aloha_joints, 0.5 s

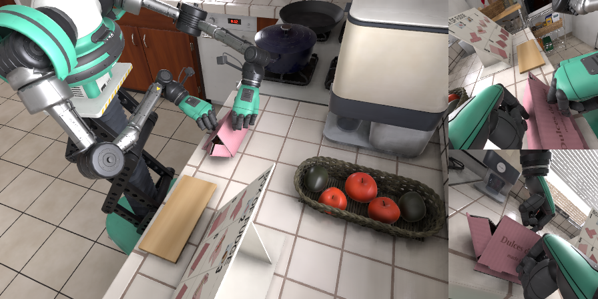R joints 26 22 -74 115 -27 -105 91, 379 -34 33, 32 -10 -94, 85 -42 33, 0, tips 21 44 81, 18 44 123, 6 43 75, -10 40 66, -22 39 59. L joints 61 14 -67 65 93 -74 -48, 458 -50 64, -22 1 -98, 4 100 0, 0, tips 21 -44 80, 16 -53 126, 6 -44 75, -10 -40 66, -23 -39 60. Torso joints 388. Base. Camera 585 -765 723, -16 67 -72, 99 15 -8
[1.062, 0.249, -1.177, 1.142, 1.630, -1.284, -0.841, 0.00, 0.021, -0.044, 0.080, 0.016, -0.053, 0.126, 0.006, -0.044, 0.075, -0.010, -0.040, 0.066, -0.023, -0.039, 0.060, 0.447, 0.379, -1.285, 2.007, -0.476, -1.830, 1.595, 0.00, 0.021, 0.044, 0.081, 0.018, 0.044, 0.123, 0.006, 0.043, 0.075, -0.010, 0.040, 0.066, -0.022, 0.039, 0.059, 0.388, 0.000, 0.000, 0.000]

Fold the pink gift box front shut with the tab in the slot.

[1.056, 0.249, -1.178, 1.137, 1.629, -1.281, -0.849, 0.00, 0.021, -0.044, 0.080, 0.017, -0.049, 0.124, 0.006, -0.043, 0.075, -0.010, -0.040, 0.066, -0.023, -0.039, 0.060, 0.444, 0.379, -1.285, 1.995, -0.477, -1.820, 1.601, 0.00, 0.022, 0.044, 0.081, 0.018, 0.045, 0.124, 0.006, 0.043, 0.074, -0.010, 0.040, 0.066, -0.022, 0.039, 0.059, 0.388, 0.000, 0.000, 0.000]
